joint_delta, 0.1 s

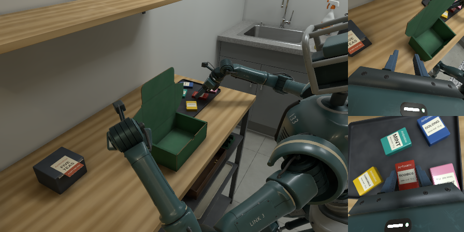R joints 62 49 -50 93 -122 74 24, 613 -280 905, 58 12 -80, 18 -98 -2, 51. L joints 57 62 -14 91 -82 95 -27, 499 366 1071, 46 -55 -69, -76 -65 1, 40. Torso joints 297. Base. Camera 77 798 1558, 45 -70 -55, -84 -54 0

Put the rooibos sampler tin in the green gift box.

R504500501501503505500490 B500500500
